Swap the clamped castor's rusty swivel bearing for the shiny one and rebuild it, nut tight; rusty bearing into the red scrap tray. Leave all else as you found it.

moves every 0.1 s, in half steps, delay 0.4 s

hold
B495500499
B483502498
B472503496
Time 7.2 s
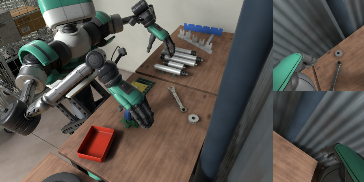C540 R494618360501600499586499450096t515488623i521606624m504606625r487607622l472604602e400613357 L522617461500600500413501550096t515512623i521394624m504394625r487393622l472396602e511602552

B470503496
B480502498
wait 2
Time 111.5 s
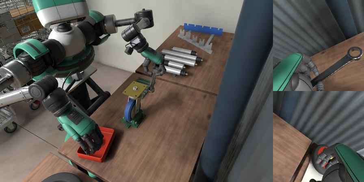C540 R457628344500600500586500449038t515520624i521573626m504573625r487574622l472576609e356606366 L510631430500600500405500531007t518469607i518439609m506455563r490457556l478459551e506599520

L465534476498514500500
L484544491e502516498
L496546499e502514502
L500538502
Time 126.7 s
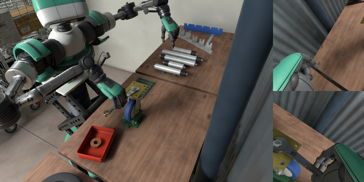C540 R474646407507599508585498448014t515532625i522561626m504560626r487557622l472557609e382610363 L537625499500600500451500587048t515496623i515410624m506456574r490460566l478461559e483607586

R475500541500546500500e579480521
R478500543500546500500e581460527
R482498544498546500500e584448537
R487498547498546502500e582436543
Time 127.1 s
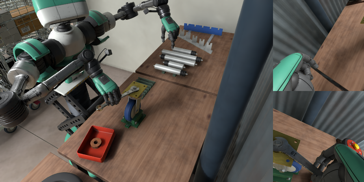C540 R467646414509599505565498424014t515532625i522561626m504560626r487557622l472557609e395608365 L537625499500600500451500587048t515496623i515410624m506456574r490460566l478461559e483607586

R491498549500546502500e576426557
R493498548500546500500e569430560
R497498549500546500500e561440566
R501498549500544502500e556452567
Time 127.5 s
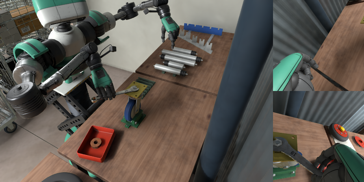C540 R463646423511599502536498407014t515532625i522561626m504560626r487558622l472557609e412598372 L538625499500600500451500587048t515496623i515410624m506456574r490460566l478461559e483607586

R504498540500536502500e540456560
R504498530500526500500e525464546
R501496518500514500500e511476524
hold
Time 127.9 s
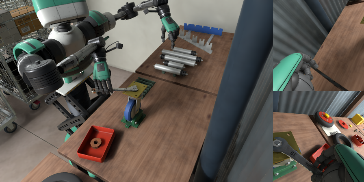C540 R462647431511599499506498400014t514532624i522561626m504560626r487558622l472557609e423588382 L537625499500600500451500587048t515496623i515410624m506456574r490460566l478461559e483607586

Rt502519493i498485494r501496499
hold
R501498506502500500500
R502498512502508500500e505488513
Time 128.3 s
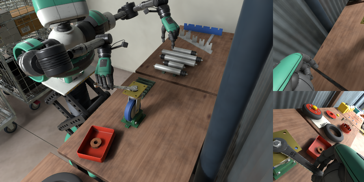C540 R462646437510599496486497401014t514532624i522561626m504560626r487558622l472557609e428580391 L537625499500600500451500587048t515496623i515410624m506456574r490460566l478461559e483607586

R504500522502516500500e510474531
R508500533500526500500e519470547
R514498540500536500500e528486552
R518498543502540500500
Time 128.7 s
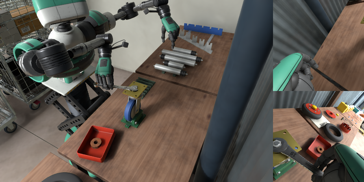C540 R462646438510599496485498401013t514532624i520561626m504560626r487559622l472557609e429579392 L538625499500600500451500587048t515496623i515410624m506456574r490460566l478461559e483607586

R520500543502540500500
R524498542502540500500t503518495m500494497r500494498
R526498540502538500500
R525498534502532500500
